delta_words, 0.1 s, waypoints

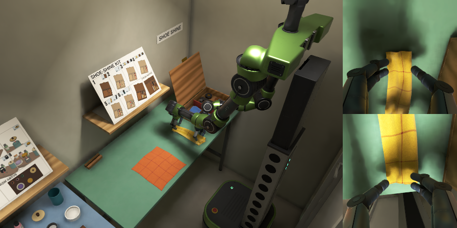R 196 1345 1316, 2 100 3, 62 -4 78, 45, tips 0 -32 146, 12 31 147, -12 30 147. L 49 1345 1430, -3 100 6, 62 -3 79, 46, tips 0 32 145, 12 -31 146, -12 -31 146. Base. Camera 2240, 0 66 75, 100 0 0

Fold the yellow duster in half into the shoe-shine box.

R right 6 up 2 away 6 tipnear 1 tipleft 1 open 5t500498500i500502500m500502500 L right 4 up 2 away 8 tipnear 1 tipleft 1 open 4t500502500i500498500m500498500 B500500500
